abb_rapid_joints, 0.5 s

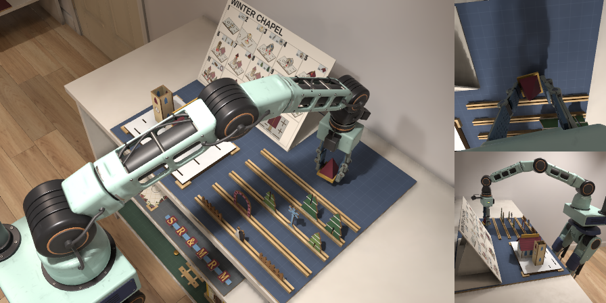R joints 13 67 5 49 -5 63 -19, 692 -131 878, 0 -1 -100, 18 -98 1, 48. Torso joints 399. Base. Camera -45 -543 1914, 42 48 -77, 75 -66 0
MoveAbsJ [13.1,67.1,4.9,49.4,-5.4,63.4,-19.2], vmax, fine, tool0;
g_MoveTo 48.5;
Set_torso [399.4];
Set_base [0.0,0.0,0.0];

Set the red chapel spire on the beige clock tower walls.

MoveAbsJ [7.4,53.8,4.6,66.3,-4.7,60.1,-11.3], vmax, fine, tool0;
g_MoveTo 38.7;
Set_base [-0.1,0.1,0.0];
